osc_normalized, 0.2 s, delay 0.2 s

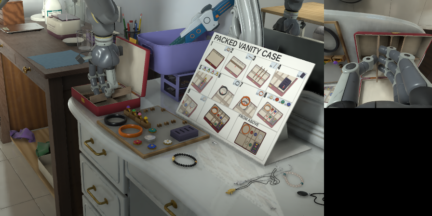R 549 360 62, 5 10 -99, -12 99 9, 0, tips 0 -12 175, 30 9 178, 0 10 178, -30 10 177. Camera 101 -1038 613, 39 83 -39, 91 -42 2

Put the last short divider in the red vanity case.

[0.006, -0.003, -0.011, -0.009, 0.042, -0.001, 1.00, 0.000, 0.000, 0.000, 0.000, 0.000, 0.000, 0.000, 0.000, 0.000, 0.000, 0.000, 0.000]
